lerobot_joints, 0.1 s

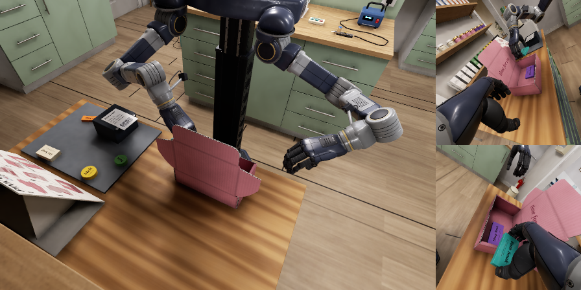R joints 15 65 -63 90 69 -78 -10, 461 65 977, 0 -1 -100, 28 96 -1, 74, tips 15 4 125, 21 93 125, 4 93 125, -12 93 121, -27 89 109. L joints 84 72 -61 71 114 -97 -71, 427 433 1022, 13 -23 -96, -46 85 -26, 58, tips 15 -10 125, 21 -83 125, 4 -84 125, -13 -84 121, -28 -86 109. Torso joints 567. Base. Camera 968 405 1609, -63 -27 -73, -43 90 4
{"right_j1.pos": 15.0, "right_j2.pos": 65.2, "right_j3.pos": -62.8, "right_j4.pos": 90.2, "right_j5.pos": 69.1, "right_j6.pos": -78.4, "right_j7.pos": -9.8, "right_grip.pos": 77, "right_thumb_x.pos": 15.4, "right_thumb_y.pos": 3.8, "right_thumb_z.pos": 124.6, "right_index_x.pos": 21.1, "right_index_y.pos": 92.9, "right_index_z.pos": 125.4, "right_middle_x.pos": 3.9, "right_middle_y.pos": 93.2, "right_middle_z.pos": 125.1, "right_ring_x.pos": -12.4, "right_ring_y.pos": 93.2, "right_ring_z.pos": 121.2, "right_little_x.pos": -26.9, "right_little_y.pos": 88.6, "right_little_z.pos": 109.3, "left_j1.pos": 83.8, "left_j2.pos": 71.9, "left_j3.pos": -61.0, "left_j4.pos": 71.0, "left_j5.pos": 114.3, "left_j6.pos": -97.0, "left_j7.pos": -70.8, "left_grip.pos": 60, "left_thumb_x.pos": 15.4, "left_thumb_y.pos": -10.5, "left_thumb_z.pos": 124.6, "left_index_x.pos": 21.0, "left_index_y.pos": -83.0, "left_index_z.pos": 125.2, "left_middle_x.pos": 3.9, "left_middle_y.pos": -83.8, "left_middle_z.pos": 125.4, "left_ring_x.pos": -12.9, "left_ring_y.pos": -84.3, "left_ring_z.pos": 121.4, "left_little_x.pos": -27.8, "left_little_y.pos": -85.8, "left_little_z.pos": 108.8, "t1.pos": 566.8, "forward.pos": 0.0, "left.pos": 0.0, "turn_left.pos": 0.0}

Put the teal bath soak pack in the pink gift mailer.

{"right_j1.pos": 4.4, "right_j2.pos": 68.2, "right_j3.pos": -62.0, "right_j4.pos": 78.2, "right_j5.pos": 73.5, "right_j6.pos": -75.5, "right_j7.pos": -19.5, "right_grip.pos": 62, "right_thumb_x.pos": 15.0, "right_thumb_y.pos": 34.9, "right_thumb_z.pos": 121.6, "right_index_x.pos": 21.0, "right_index_y.pos": 77.5, "right_index_z.pos": 125.7, "right_middle_x.pos": 4.0, "right_middle_y.pos": 84.2, "right_middle_z.pos": 124.5, "right_ring_x.pos": -11.9, "right_ring_y.pos": 88.3, "right_ring_z.pos": 121.3, "right_little_x.pos": -27.1, "right_little_y.pos": 90.1, "right_little_z.pos": 108.8, "left_j1.pos": 83.8, "left_j2.pos": 71.9, "left_j3.pos": -61.0, "left_j4.pos": 71.1, "left_j5.pos": 114.4, "left_j6.pos": -97.0, "left_j7.pos": -70.7, "left_grip.pos": 60, "left_thumb_x.pos": 15.5, "left_thumb_y.pos": -10.3, "left_thumb_z.pos": 124.6, "left_index_x.pos": 20.9, "left_index_y.pos": -82.5, "left_index_z.pos": 125.2, "left_middle_x.pos": 3.8, "left_middle_y.pos": -83.7, "left_middle_z.pos": 125.3, "left_ring_x.pos": -12.9, "left_ring_y.pos": -84.1, "left_ring_z.pos": 121.3, "left_little_x.pos": -27.1, "left_little_y.pos": -86.1, "left_little_z.pos": 109.5, "t1.pos": 566.4, "forward.pos": -0.1, "left.pos": 0.3, "turn_left.pos": 0.0}
